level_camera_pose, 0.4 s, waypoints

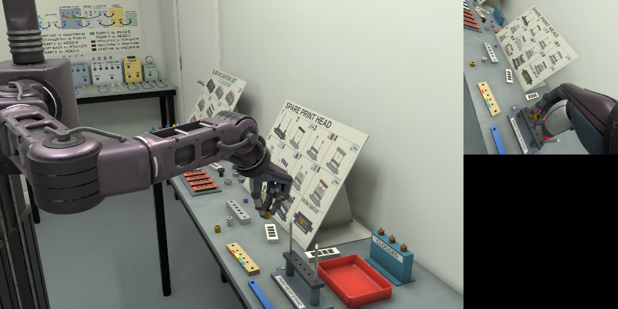R 56 376 768, 0 100 1, 70 0 72, 6, tips 12 28 104, 20 47 105, 5 47 105, -8 36 47, -19 35 42. Base. Camera 559, -1 33 95, 100 3 0
R514594442500600501570500572006t500500500i500500500m500500500r500500500l500500500 B500500500

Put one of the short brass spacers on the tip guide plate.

R532594430500600500593500537000t501511496i498494498m500495498l500500501
